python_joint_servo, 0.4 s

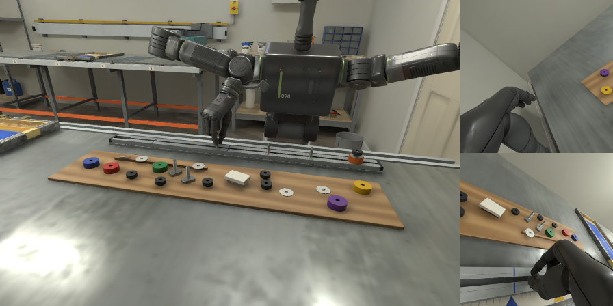R joints 131 51 -115 132 -117 91 -69, 473 -229 34, 3 -3 -100, 86 -51 4, 0, tips 15 38 124, 16 54 125, 7 45 64, -10 43 56, -22 42 51. L joints 137 60 -70 85 86 -106 24, 504 383 333, 0 0 -100, -100 0 0, 96, tips 15 12 123, 21 -106 124, 4 -106 125, -13 -107 122, -28 -104 102. Torso joints 132. Base. Camera 1186 -51 337, -89 -17 -42, -20 98 2
right.servo_j([2.294, 0.886, -2.001, 2.309, -2.034, 1.586, -1.197])
right.gripper.move(0.000)
right.move_thumb(0.015, 0.038, 0.124)
right.move_index(0.016, 0.054, 0.125)
right.move_middle(0.007, 0.045, 0.064)
right.move_ring(-0.010, 0.043, 0.056)
right.move_little(-0.022, 0.042, 0.051)
left.servo_j([2.383, 1.051, -1.220, 1.488, 1.507, -1.846, 0.423])
left.gripper.move(0.096)
left.move_thumb(0.015, 0.012, 0.123)
left.move_index(0.021, -0.106, 0.124)
left.move_middle(0.004, -0.106, 0.125)
left.move_ring(-0.013, -0.107, 0.122)
left.move_little(-0.028, -0.104, 0.102)
torso.move(0.132)
base.move(0.000, 0.000, 0.000)

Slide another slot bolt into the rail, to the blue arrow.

right.servo_j([2.266, 0.773, -1.960, 2.288, -1.996, 1.611, -1.117])
right.move_thumb(0.017, 0.046, 0.122)
right.move_index(0.017, 0.045, 0.122)
right.move_middle(0.007, 0.045, 0.063)
right.move_ring(-0.010, 0.043, 0.057)
left.servo_j([2.384, 1.052, -1.219, 1.489, 1.508, -1.847, 0.424])
